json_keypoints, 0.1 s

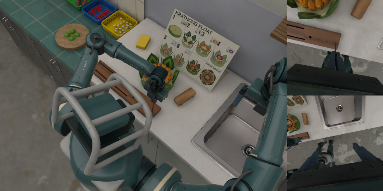R 371 -305 1456, 0 0 -100, 0 -100 0, 110. L 389 83 1068, -5 5 -100, -3 -100 -4, 4. Base. Camera -86 -271 2109, 38 34 -86, 66 -75 0
{"right": {"points": [371.3, -305.2, 1575.9, 371.4, -240.2, 1455.9, 371.3, -370.2, 1455.8]}, "left": {"points": [394.7, 77.8, 1187.5, 388.1, 71.3, 1067.3, 388.9, 95.2, 1068.3]}, "base": [0.0, 0.0, 0.000]}

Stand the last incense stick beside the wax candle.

{"right": {"points": [371.2, -305.2, 1575.9, 371.3, -240.2, 1455.9, 371.3, -370.2, 1455.9]}, "left": {"points": [395.8, 76.7, 1208.3, 389.5, 72.3, 1088.1, 390.1, 92.3, 1089.0]}, "base": [0.0, 0.1, 0.000]}
